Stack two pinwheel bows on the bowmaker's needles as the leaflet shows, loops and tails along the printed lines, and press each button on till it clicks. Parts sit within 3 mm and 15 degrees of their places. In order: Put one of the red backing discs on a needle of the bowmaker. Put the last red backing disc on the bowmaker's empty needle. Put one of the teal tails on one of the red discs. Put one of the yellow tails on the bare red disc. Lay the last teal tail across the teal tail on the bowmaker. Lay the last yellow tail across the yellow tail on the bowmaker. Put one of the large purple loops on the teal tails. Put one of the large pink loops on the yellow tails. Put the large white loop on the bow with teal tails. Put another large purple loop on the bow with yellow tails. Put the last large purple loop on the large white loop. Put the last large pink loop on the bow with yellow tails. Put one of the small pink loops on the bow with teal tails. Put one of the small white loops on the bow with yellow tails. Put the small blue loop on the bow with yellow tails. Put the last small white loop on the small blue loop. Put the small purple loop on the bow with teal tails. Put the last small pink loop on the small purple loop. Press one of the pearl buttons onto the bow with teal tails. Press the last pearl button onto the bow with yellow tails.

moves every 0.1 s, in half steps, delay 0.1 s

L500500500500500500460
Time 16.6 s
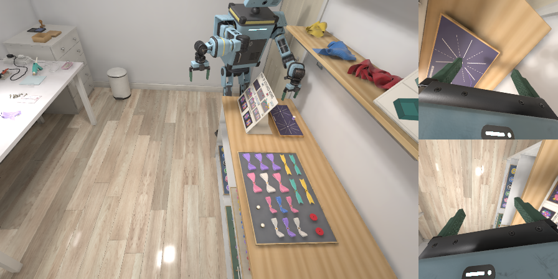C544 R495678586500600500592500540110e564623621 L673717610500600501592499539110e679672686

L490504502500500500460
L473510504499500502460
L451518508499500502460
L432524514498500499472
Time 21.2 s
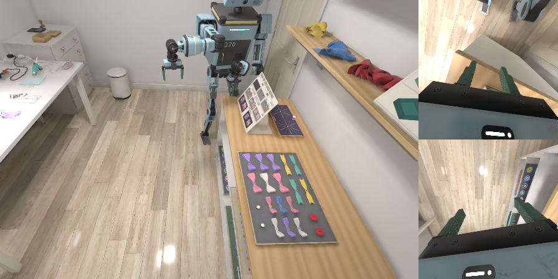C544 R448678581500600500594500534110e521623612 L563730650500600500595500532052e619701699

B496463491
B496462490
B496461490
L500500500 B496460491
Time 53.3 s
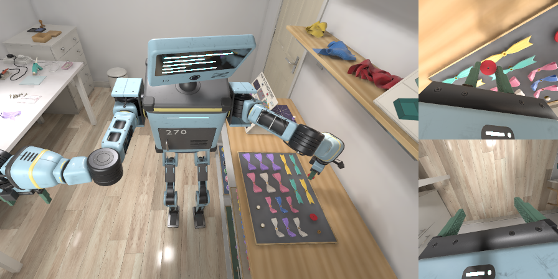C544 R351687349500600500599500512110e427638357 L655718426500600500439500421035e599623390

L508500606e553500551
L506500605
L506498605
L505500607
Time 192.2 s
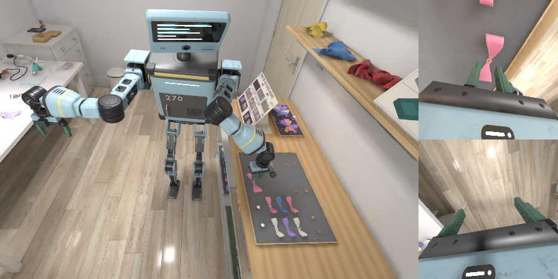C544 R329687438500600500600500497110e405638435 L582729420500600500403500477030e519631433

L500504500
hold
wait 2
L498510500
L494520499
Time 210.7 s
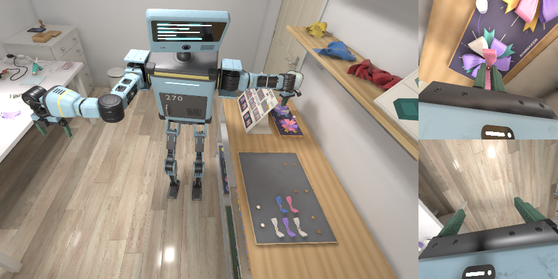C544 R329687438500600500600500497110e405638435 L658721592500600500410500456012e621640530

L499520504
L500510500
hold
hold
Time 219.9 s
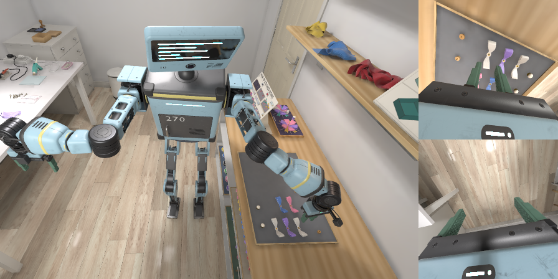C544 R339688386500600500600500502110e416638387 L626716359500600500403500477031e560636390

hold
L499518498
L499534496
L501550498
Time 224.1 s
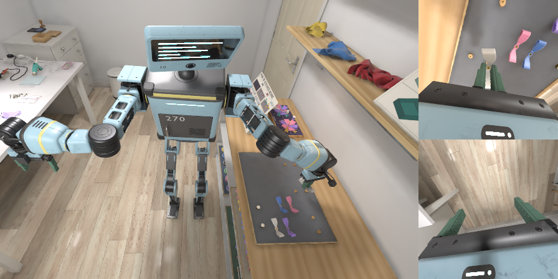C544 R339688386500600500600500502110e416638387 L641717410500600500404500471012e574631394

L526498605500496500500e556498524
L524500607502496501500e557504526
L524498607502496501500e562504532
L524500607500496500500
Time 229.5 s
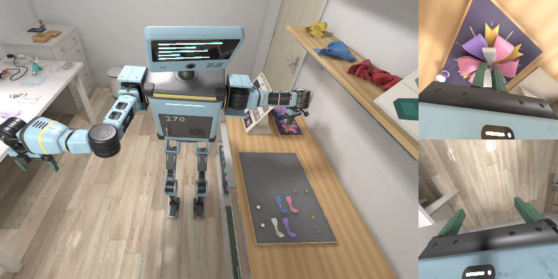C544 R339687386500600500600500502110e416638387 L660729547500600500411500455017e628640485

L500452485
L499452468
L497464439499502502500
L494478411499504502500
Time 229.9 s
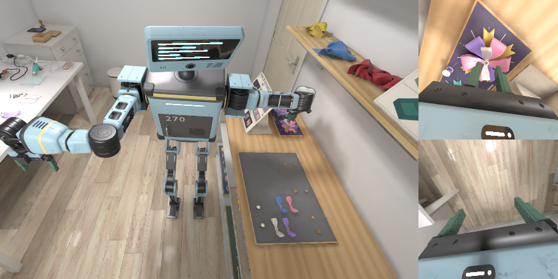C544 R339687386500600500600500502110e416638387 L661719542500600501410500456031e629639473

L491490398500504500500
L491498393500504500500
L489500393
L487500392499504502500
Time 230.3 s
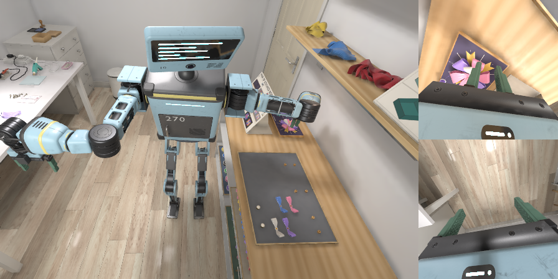C544 R339687386500600500600500502110e416638387 L659717522500600501409501458031e627638455

L484500394499504502500
L482502393499504502500
L480502393500504500500
L478500394500504500500
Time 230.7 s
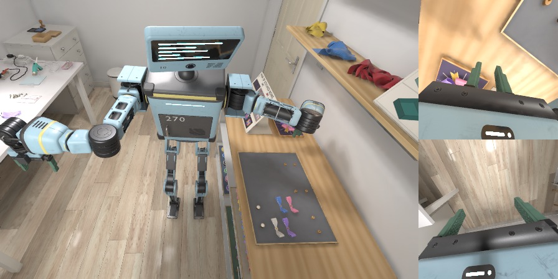C544 R339687386500600500600500502110e416638387 L656717496500600501408500461031e617637429

L475500395499504502500
L474500395499504502500e442480427
L471500396500506500500
L469500396
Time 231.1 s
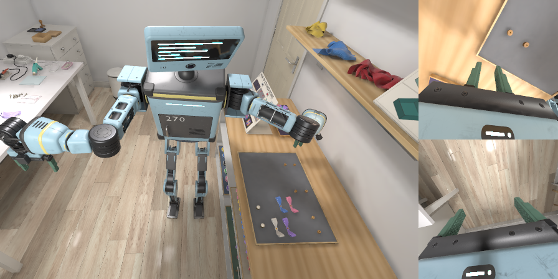C544 R339687386500600500600500502110e416638387 L650717472500600501407500464031e604633413

L467500397499504502500
L464500398499506502500
L464500400
L462500400500504500500e423482455
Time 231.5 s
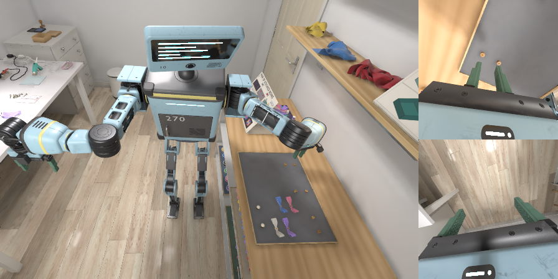C544 R339687386500600500600500502110e416638387 L643717450500600501405500468031e588631401

L458500399500506500500e424482462
L457500401
L455500402500504500500
L452500403500504500500
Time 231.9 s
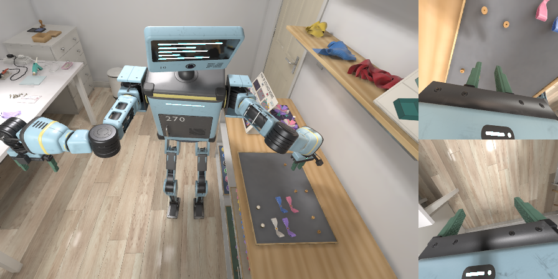C544 R339687386500600500600500502110e416638387 L635717430500600501405500470031e575628394

L451502403498504499500
L450502405498504499500e429490488
L448500406500504500500e432490491
L445504408500504500500
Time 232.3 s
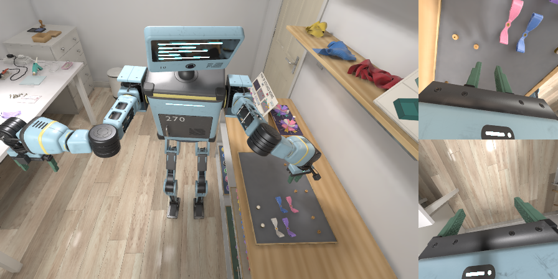C544 R339687386500600500600500502110e416638387 L623717407500600500404500473031e554626390

L447516414500504500500
L453526424499504502500
L467546449
L482554474498502499500
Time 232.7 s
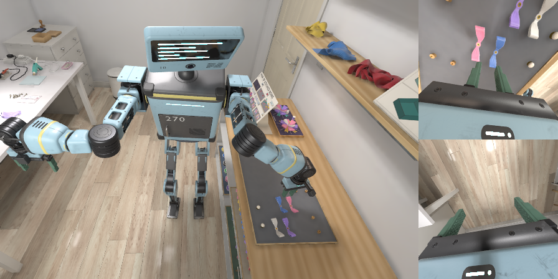C544 R339687386500600500600500502110e416638387 L613720390500600501403500476031e545629389

L493546490e504522499
L499528498
L500512500500500500500
hold
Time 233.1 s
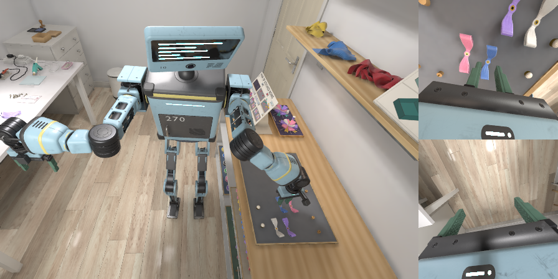C544 R339687386500600500600500502110e416638387 L611730387500600500403500477031e545634389

L500500500
hold
hold
L501510502
L499520502
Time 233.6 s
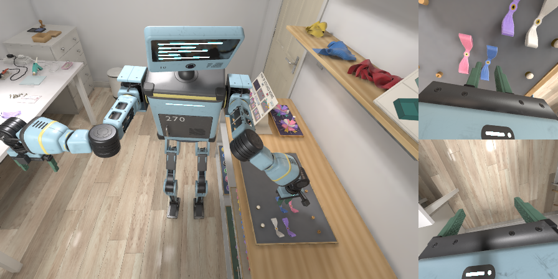C544 R339687386500600500600500502110e416638387 L611730387500600500403500477031e545635389

L500528500
L500530500
L500524500
L500516500
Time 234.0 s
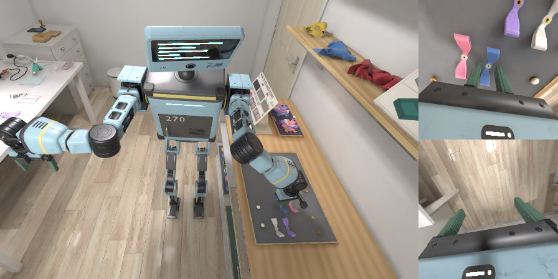C544 R339687386500600500600500502110e416638387 L611736387500600500403500477031e546638389

L500508500
L500504500
L500502500500500500470
hold
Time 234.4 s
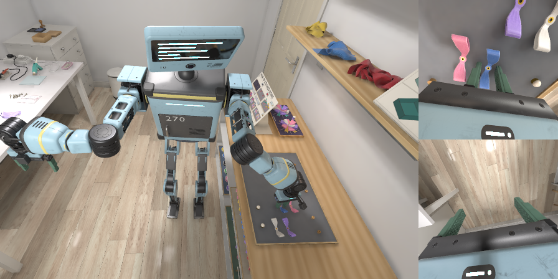C544 R339687386500600500600500502110e416638387 L611738387500600500403500477026e546640389

hold
hold
hold
hold
L500484500
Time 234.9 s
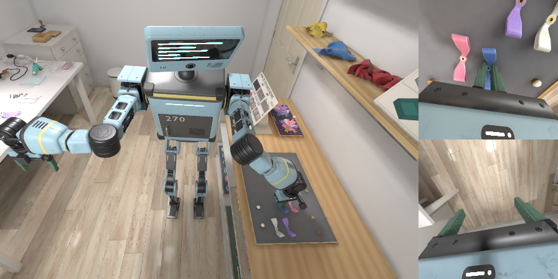C544 R339688386500600500600500502110e416638387 L611738387500600500403500477011e546640389

L500462500
L502438501500498500500
L506426508500496500500e491446502
L519428528500492500500e510448503
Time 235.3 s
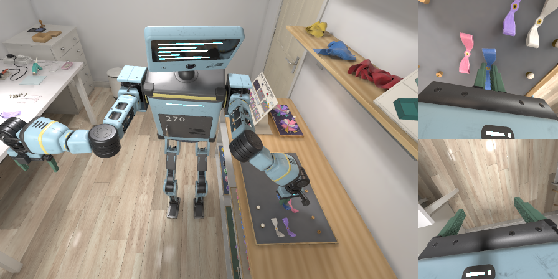C544 R339687386500600500600500502110e416638387 L611728387500600500403500476011e544635389

L533442551500488500500
L544466571502484501500
L551482583501482502500
L554494588499480502500e569496507
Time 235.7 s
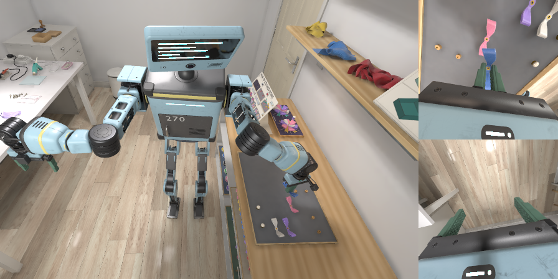C544 R339688386500600500600500502110e416638387 L620717402500600500407500464011e553627389

L552498589500480500500e572498510
L549500591501480498500e571502514
L549500593501478498500e572506516
L546500594500478500500e577508522
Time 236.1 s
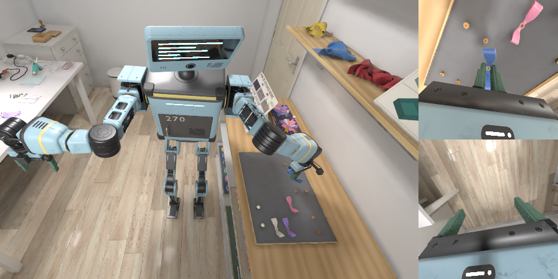C544 R339687386500600500600500502110e416638387 L630717419500600500412500452011e565627391

L544502595502478501500e576512526
L544500595500476500500e576510532
L542500595500476500500e578510539
L537500596500476500500
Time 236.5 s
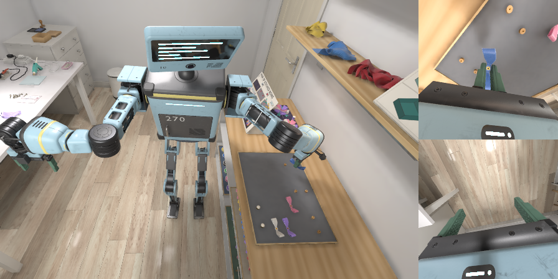C544 R339687386500600500600500502110e416638387 L640717443499600500424499435011e586629399

L537500598501476498500
L535500597501476498500
L533500597500476500500
L530500600502476501500
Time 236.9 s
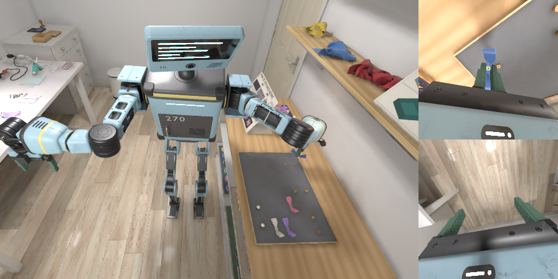C544 R339688386500600500600500502110e416638387 L648717465500600500437500423011e602632410

L528500601500476500500
L528500599501474498500
L526500601501474498500
L521500602500476500500
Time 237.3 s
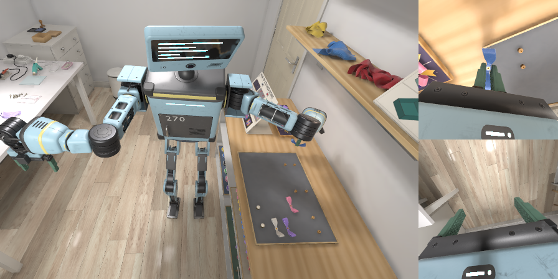C544 R339687386500600500600500502110e416638387 L654717487500600500453500412011e615636425

L521500602500478500500
L519500601501478498500
L517500602501478498500
L514500604500478500500
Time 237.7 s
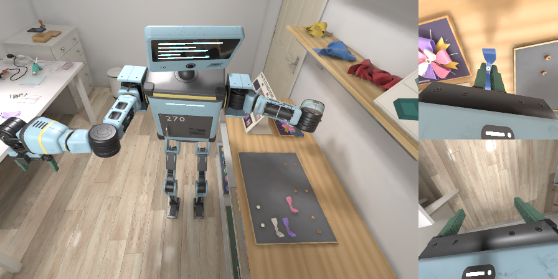C544 R339687386500600500600500502110e416638387 L657717506500600500467500406011e622637439

L512498603500480500500
L510500603501480498500
L509502602502480499500
L506504597502484499500
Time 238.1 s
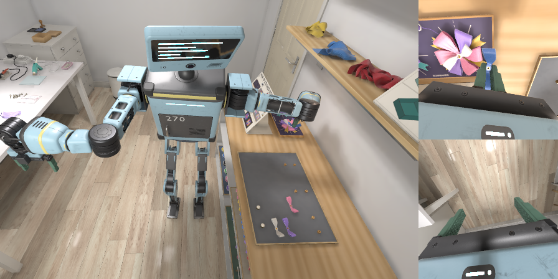C544 R339687386500600500600500502110e416638387 L660717529500600500482500402011e628639460

L505508587500486500500
L503518561500488500500
L502528538501492498500
L502528515501496498500
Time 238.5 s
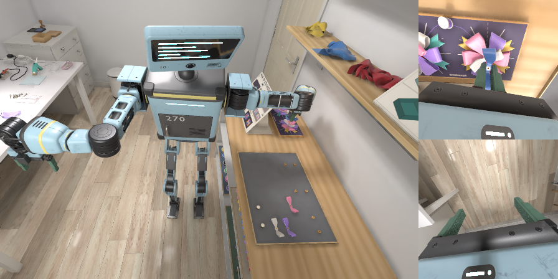C544 R339687386500600500600500502110e416638387 L660721546500600500492500400011e628639481

L501520502
L501512498
hold
hold
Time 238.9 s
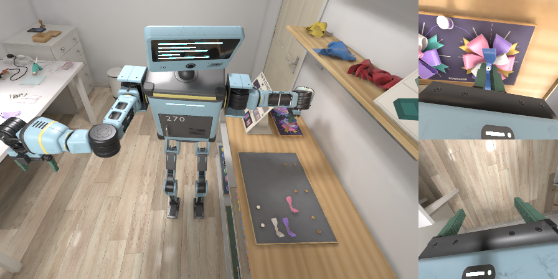C544 R339687386500600500600500502110e416638387 L661724547500600500493500400011e628639483

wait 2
L500502500
L501506498
L501510498
L501512498
L500512500
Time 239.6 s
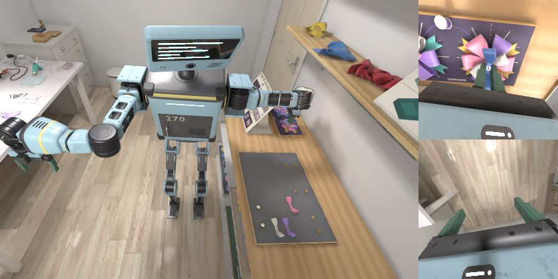C544 R339687386500600500600500502110e416638387 L661725546500600500493500400011e628639484

L500510500
L500508500
hold
L500502500
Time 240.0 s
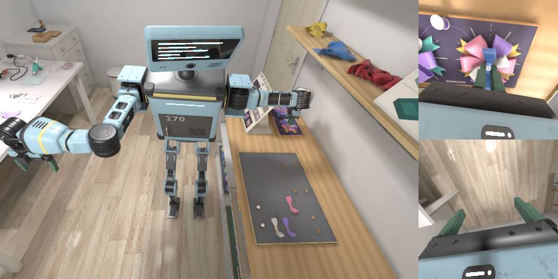C544 R339687386500600500600500502110e416638387 L661727546500600500493500400011e628640484

hold
hold
L500500500500500500510
L500500500500500500505
hold
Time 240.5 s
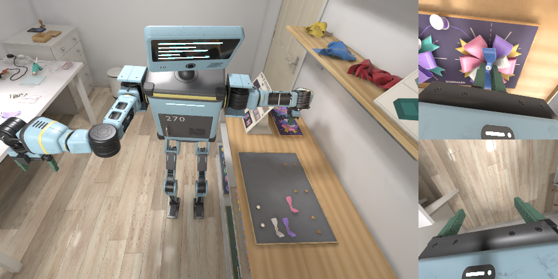C544 R339687386500600500600500502110e416638387 L661728546500600500493500400019e628640484

hold
hold
hold
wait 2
L500482500
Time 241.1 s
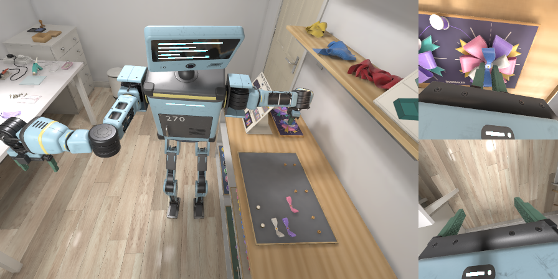C544 R339687386500600500600500502110e416638387 L661728546500600500493500400016e628640484

L499464498500500500514
L498456479499502502500
L498458456499506502500
L497472429500510500500
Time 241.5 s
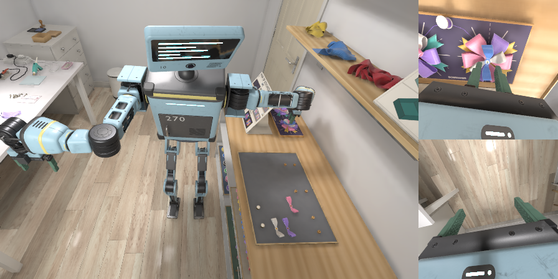C544 R339687386500600500600500502110e416638387 L661720543500600500492500400030e629638476

L495484407500514500500
L492492396500516500500
L491498393499516502500
L488502395499516502500
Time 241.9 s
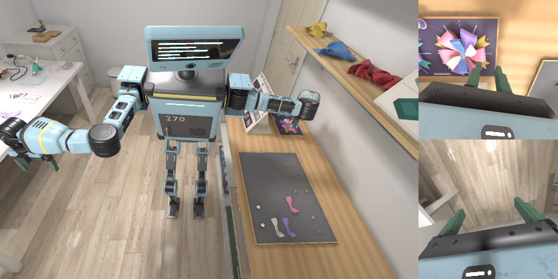C544 R339687386500600500600500502110e416638387 L660717526500600500483500401030e628638459

L486502396499516502500
L486500396500518500500e467486412
L484500396500518500500
L482500395499518502500
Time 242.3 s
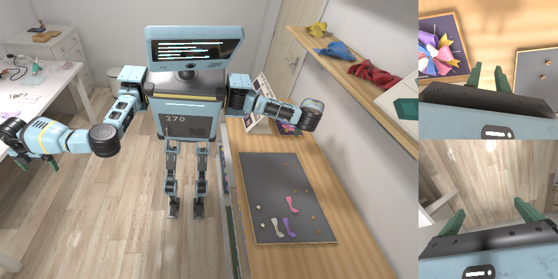C544 R339687386500600500600500502110e416638387 L657717500500600500469501405030e620636434

L481500397499520502500
L479500398500520500500
L477500398500520500500
L475500397499520502500
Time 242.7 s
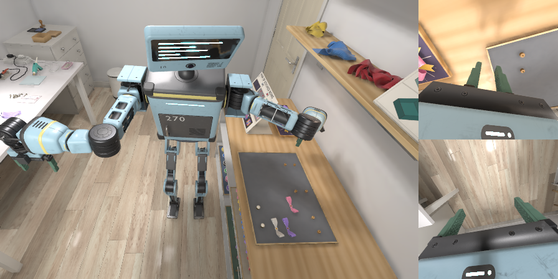C544 R339687386500600500600500502110e416638387 L652717477500600501455501411030e608634417

L473502397499520502500
L471502398500522500500
L470500400498522499500e432482447
L468500400498520499500e435480457
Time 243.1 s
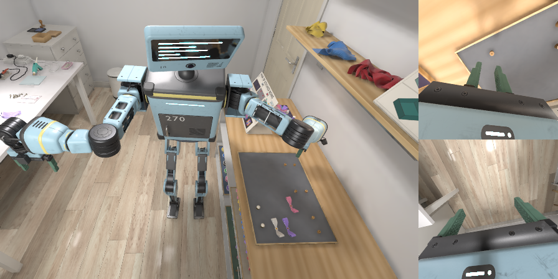C544 R339687386500600500600500502110e416638387 L646717455500600501441501419030e593631404

L466500401499520502500
L466500401500522500500
L464500400500522500500
L461500402500520500500
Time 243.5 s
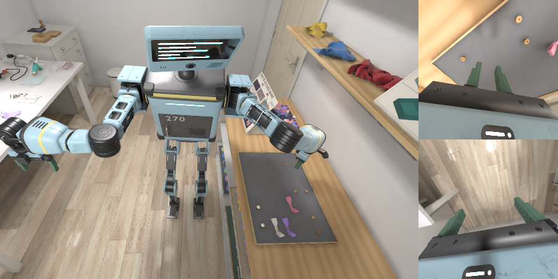C544 R339687386500600500600500502110e416638387 L639717433500600500429500430030e577629395

L459500403500520500500
L459500403500520500500e435490482
L456500405499520502500
L454500404499520502500
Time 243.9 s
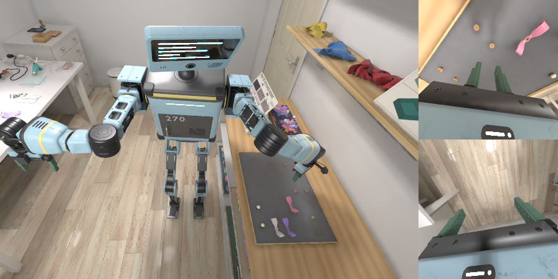C544 R339688386500600500600500502110e416638387 L630717411500600500419500441030e562628391

L454500406500520500500
L451500407500520500500
L449500409498518499500e447498497
L449500409498518499500e452498499
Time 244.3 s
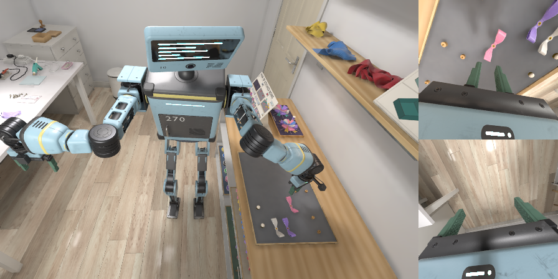C544 R339687386500600500600500502110e416638387 L621717393500600501412500453030e551629389

L449500409500518500500e456504500
L444504410500516500500e459510499
L444504411498516499500e465510500
L448516419499514502500e475520501
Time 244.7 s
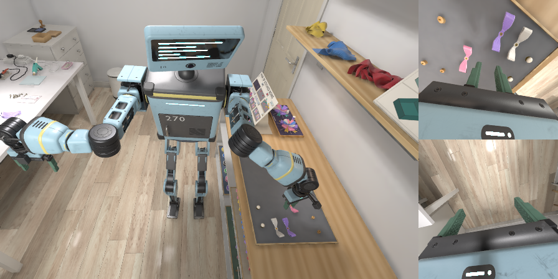C544 R339688386500600500600500502110e416638387 L608717370500600500406500466030e539630389

L456528429499512502500e485526500
L469548456500512500500e494534498
L484554477498510499500e502534501
L494540492
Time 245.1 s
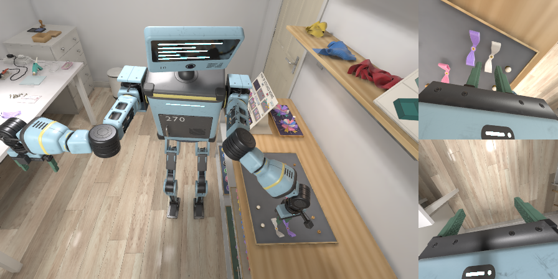C544 R339688386500600500600500502110e416638387 L599725358500600501403500475030e538637389

L500526500
L500514500
L500504500
hold
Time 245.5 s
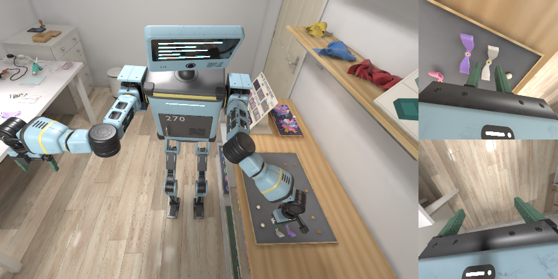C544 R339688386500600500600500502110e416638387 L599730357500600500403500476030e539639389

hold
hold
L498510501
L498520501
L498528501
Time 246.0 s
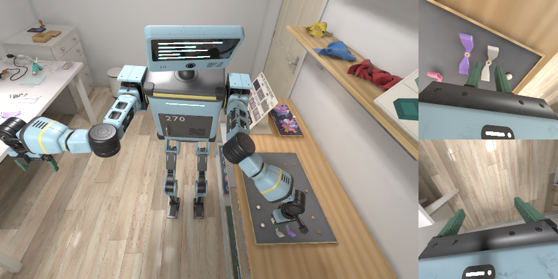C544 R339687386500600500600500502110e416638387 L599732357500600500403500476030e539641389

L500530500
L499526502
L500516500
L500508500
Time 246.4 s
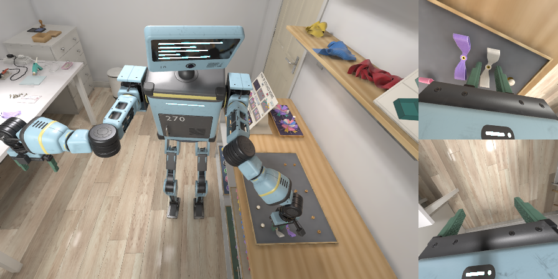C544 R339687386500600500600500502110e416638387 L599737357500600500403500476030e539644389

L500504500
hold
L500502500500500500470
hold
hold
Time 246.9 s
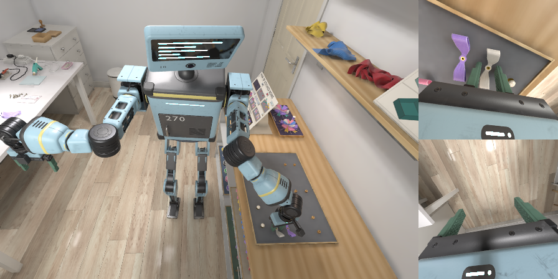C544 R339687386500600500600500502110e416638387 L599738357500600500403500476018e539645389

hold
hold
hold
L500482500
L500460500e495468496
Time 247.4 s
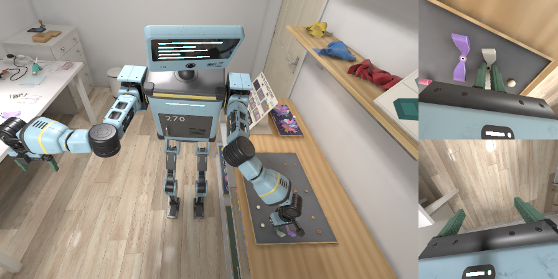C544 R339687386500600500600500502110e416638387 L599738358500600500403500476011e539644389

L503436503500502500500e490452497
L509424513e490450499
L524426532502506501500e496450501
L537444554502508501500e508458500
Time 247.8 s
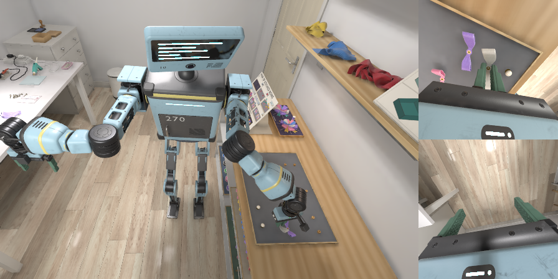C544 R339687386500600500600500502110e416638387 L600725359500600500403500477011e537636389

L550468574500510500500e521470500
L557484587500510500500e535478500
L557496593502510501500e544488500
L555500592502512501500e548492501
